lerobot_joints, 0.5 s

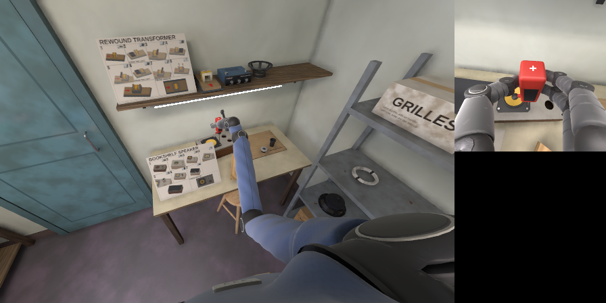R joints 26 -1 13 90 -17 -58 90, 1050 -301 1091, 84 6 -54, 8 -100 1, 35, tips 0 -28 175, 15 30 178, -15 30 178. Torso joints 934. Base. Head -20 44. Camera 135 -33 1753, 67 -24 -70, -34 -94 0
{"j1.pos": 25.9, "j2.pos": -1.2, "j3.pos": 12.6, "j4.pos": 90.1, "j5.pos": -17.3, "j6.pos": -58.2, "j7.pos": 90.2, "grip.pos": 23, "thumb_x.pos": 0.0, "thumb_y.pos": -27.8, "thumb_z.pos": 175.0, "index_x.pos": 15.2, "index_y.pos": 29.9, "index_z.pos": 178.2, "middle_x.pos": -15.2, "middle_y.pos": 29.8, "middle_z.pos": 178.2, "t1.pos": 934.1, "forward.pos": 0.0, "left.pos": 0.0, "turn_left.pos": 0.0, "pan.pos": -19.8, "tilt.pos": 44.4}

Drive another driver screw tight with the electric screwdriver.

{"j1.pos": 33.9, "j2.pos": 0.6, "j3.pos": 5.5, "j4.pos": 76.8, "j5.pos": -4.9, "j6.pos": -52.7, "j7.pos": 88.1, "grip.pos": 13, "thumb_x.pos": 0.0, "thumb_y.pos": 5.0, "thumb_z.pos": 160.8, "index_x.pos": 15.2, "index_y.pos": 1.2, "index_z.pos": 167.3, "middle_x.pos": -15.2, "middle_y.pos": -0.1, "middle_z.pos": 166.6, "t1.pos": 934.4, "forward.pos": -0.1, "left.pos": 0.0, "turn_left.pos": 0.0, "pan.pos": -19.8, "tilt.pos": 44.4}
